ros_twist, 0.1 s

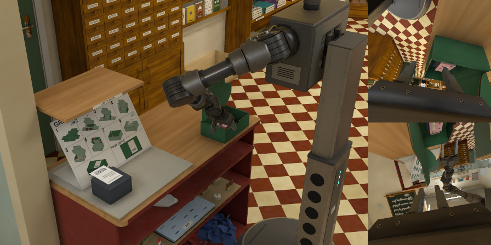R 475 -153 273, 3 97 -26, -100 3 -1, 26. L 348 81 92, -1 -64 -76, 100 -2 0, 64. Base. Camera -654 1751 1213, 52 -69 -50, -80 -60 0

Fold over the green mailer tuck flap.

right_twist: {linear: {x: 0.028, y: 0.127, z: -0.032}, angular: {x: 0.02, y: 0.13, z: 0.05}}
right_gripper: {position: 0.026}
left_twist: {linear: {x: -0.002, y: -0.058, z: -0.073}, angular: {x: 0.00, y: 0.00, z: 0.00}}
left_gripper: {position: 0.028}
cmd_vel: {linear: {x: 0.000, y: 0.000}, angular: {z: 0.00}}
